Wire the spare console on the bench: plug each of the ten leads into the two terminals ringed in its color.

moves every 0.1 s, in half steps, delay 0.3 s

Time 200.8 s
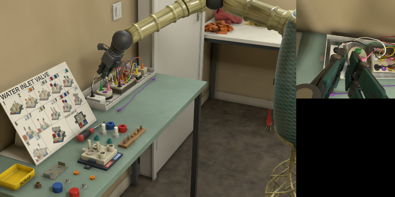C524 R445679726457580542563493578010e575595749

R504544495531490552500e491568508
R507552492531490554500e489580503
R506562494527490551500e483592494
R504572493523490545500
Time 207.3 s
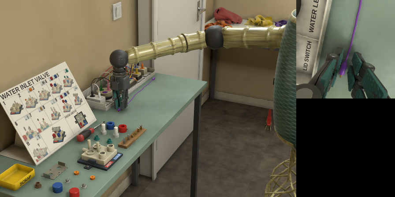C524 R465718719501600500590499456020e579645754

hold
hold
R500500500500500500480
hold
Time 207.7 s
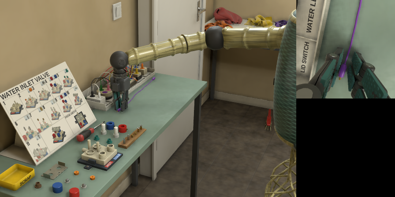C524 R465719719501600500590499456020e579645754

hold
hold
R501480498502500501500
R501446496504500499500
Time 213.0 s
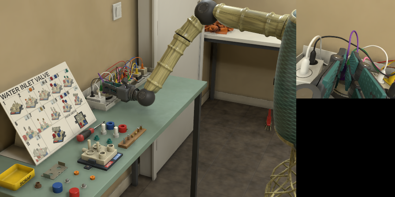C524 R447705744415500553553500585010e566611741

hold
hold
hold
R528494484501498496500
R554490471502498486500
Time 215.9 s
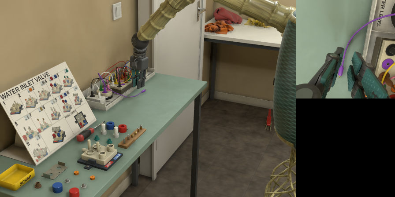C524 R486708762496600502419496558020e554572696

hold
R506520519500500500500
R513542538
R511548531
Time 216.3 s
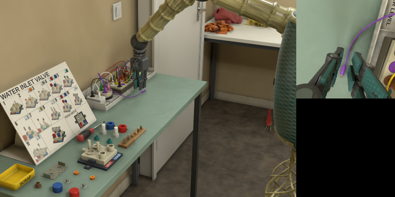C524 R487710763500600500416500555020e554576699

R504538512500498500500
R501520498
hold
hold
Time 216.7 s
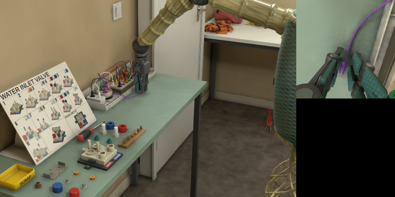C524 R488718768500600500416500555020e554581704

hold
R500500500500500500480
hold
hold
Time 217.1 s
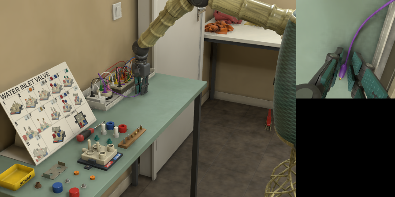C524 R489719768500600500416500554020e553583705

R500498500
R500492500
R498466499499504502500
R494438498501508504500
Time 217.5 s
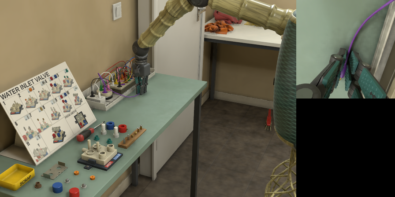C524 R489719768500600500416500554010e553583705

R485424501502524513500
R476428503501538521500
R469436505502546526500
R466444506503548528500
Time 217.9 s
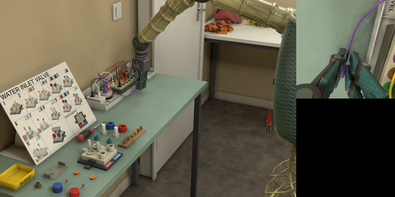C524 R488713768498600500418499557010e555578704

R466448506503548528500
R466446506503548528500
R468446506503548528500
R468448506503548528500
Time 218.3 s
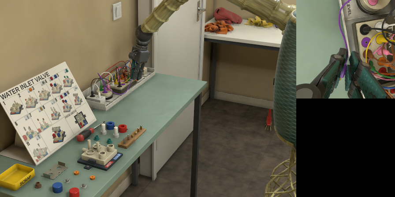C524 R481697769479598506445483582010e558566700

R468452506503548530500
R471456505502546532500
R473460504503542537500
R477468505504538539500
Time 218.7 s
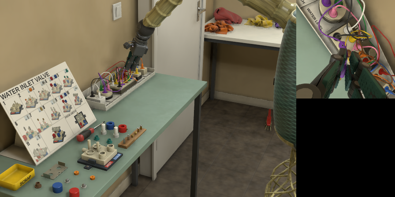C524 R474686771463591519482473595010e560559694

R486482504502528532500
R492492504501516523500
R494496500502512520500e572490644
R492492499502510520500e565506629
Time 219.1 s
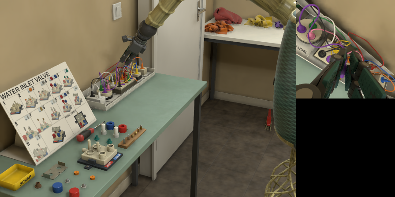C524 R469679772448579534519472594010e565552696

R494494500501510521500e554518611
R494500498502510526500
R494506498503508528500
R497508501505508531500
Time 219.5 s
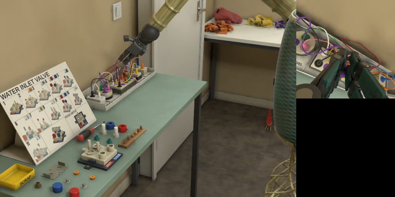C524 R468678772442571540531474591010e578549722

R500514500505506535500
R503526492508502545500e538600603
R505534491510500552500
R505544491512500554500
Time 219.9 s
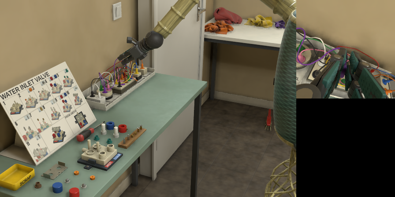C524 R466678772431556547544480588010e589558745

R504552493512498554500
R503564492511496550500
R502568494508496540500e477616511
R499560496504496525500
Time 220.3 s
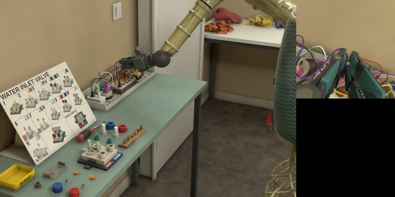C524 R467685771418524551551491586010e594581763

R497544497503496511500
R499522497
R501508498500498500500
hold
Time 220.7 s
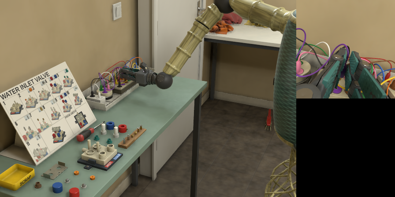C524 R467697771413501550550500587010e591604767

hold
hold
R502504494
R505510491
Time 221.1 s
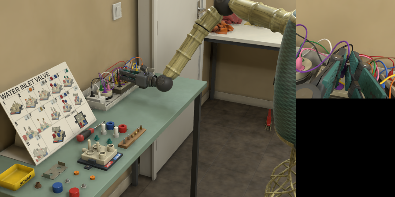C524 R467699770413500549549501587010e591607767

R504512493
R501512498
R497506503
R494502506
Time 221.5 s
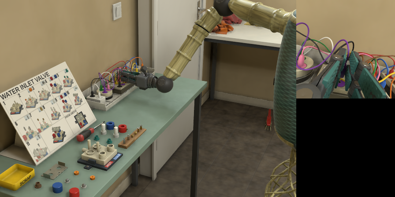C524 R468701769413500549549501587010e590607767

R490500505
R490500505
R489500507
R489500509
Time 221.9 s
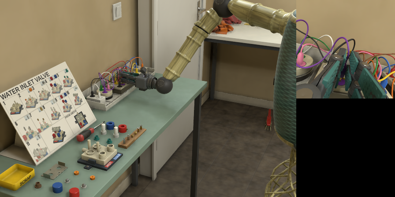C524 R467702770413500549549501587010e590609767

R487498508
R487498508
R492500506
R495500503
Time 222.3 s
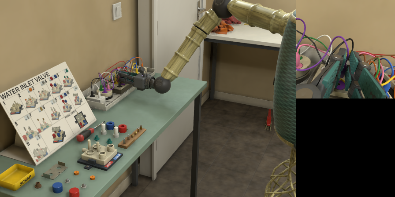C524 R464702772413500549549501587010e589610766

hold
R501498498
R509498492
R517496487
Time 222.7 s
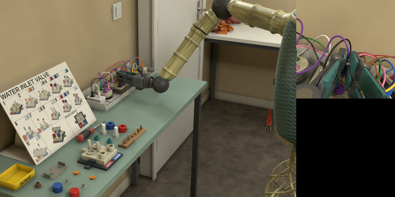C524 R462702773413500549549501587010e588610766

R520498484
R517498487
R511500493
hold
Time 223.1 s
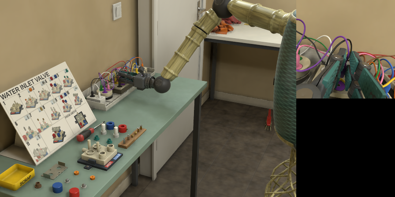C524 R465702771413500549549501587010e589610766

hold
hold
R501500498502500501500
R501502498503500503500e495504496
R500506500e495506496
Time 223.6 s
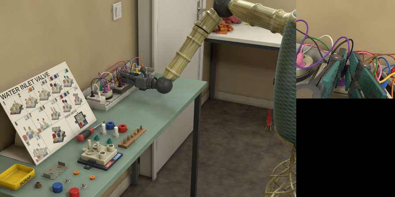C524 R467702770413500549549501587010e590609767

R500508500e495506496
R501512498498500499500e495506496
R501518498499500497500
R501526498497500495500
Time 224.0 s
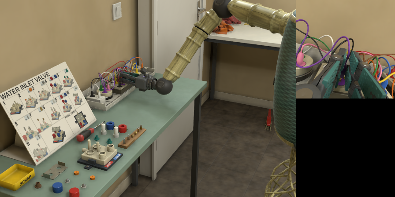C524 R467702770413498548548500587010e589610766

R501532498
R501532498
R501522498
R501512498499500497500
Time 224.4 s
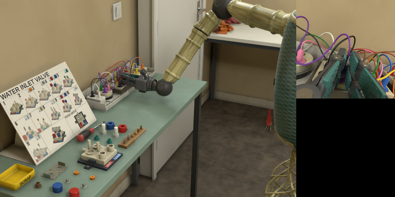C524 R467704770413498549549500587010e588611766

R501502498
R501500498500500500500
hold
hold
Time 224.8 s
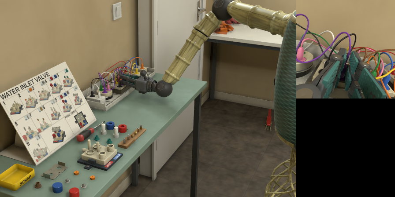C524 R467705770413498549549500587010e588613766

R501500498499498497510
hold
R501498498500500500500
hold
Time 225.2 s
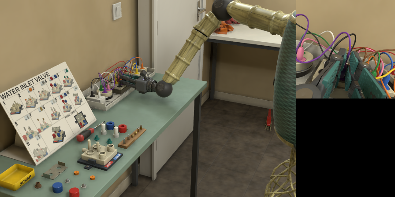C524 R467705770413498549549500587010e588612766

R498500499
hold
hold
hold
